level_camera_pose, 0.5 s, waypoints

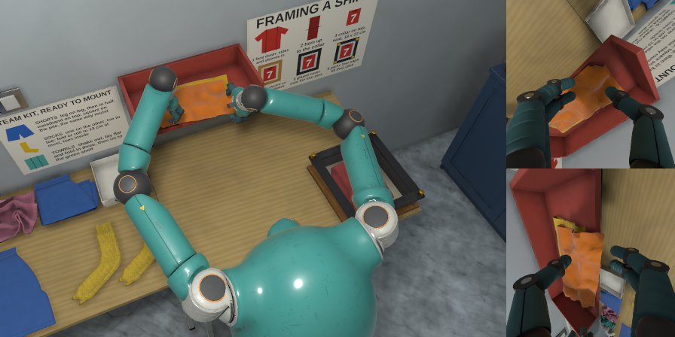R -56 1093 1055, -29 74 61, 32 67 -67, 57, tips 0 -37 146, 12 37 147, -12 36 146. L -269 1063 989, -17 92 35, -90 -29 33, 44, tips 0 30 145, 12 -30 146, -12 -30 146. Base. Camera 1491, 1 81 59, 100 -1 0
R486773514471574561532567433057t500500500i500500500m500500500 L433766497483592535410471533044t500500500i500500500m500500500 B500500500

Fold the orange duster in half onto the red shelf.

R485780514467564570527577442055t500501500 L431769500485594530401488489036t500495500i500505500m500504500
